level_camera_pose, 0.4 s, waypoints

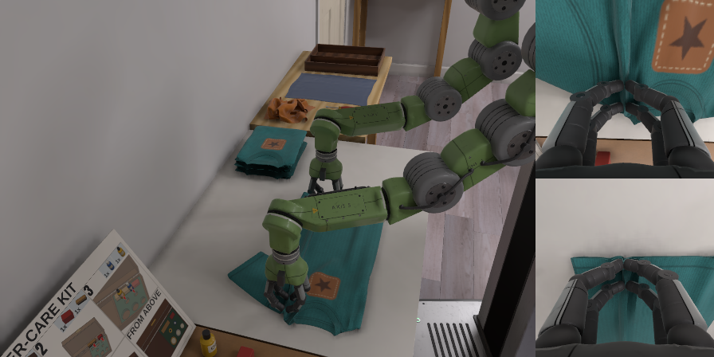R 126 902 1177, 0 100 0, 95 0 -30, 0, tips 18 -7 144, 18 5 143, -18 8 145, -18 -7 144. L 0 902 787, -1 100 0, 95 1 -30, 0, tips 19 7 145, 18 -8 145, -18 -8 145, -18 8 145. Base. Camera 916, -3 57 82, 100 5 0
R531726544500600500595500470000t500500500i500500500m500500500r500500500 L500725447499600500595501470000t500500500i500500500m500500500r500500500 B500500500

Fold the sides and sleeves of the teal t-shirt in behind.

R532725544500600500595500470000t500528481i500463472m500459468r500541468 L501726446500600500595500470000t500472480i500542467m500542467r500459468
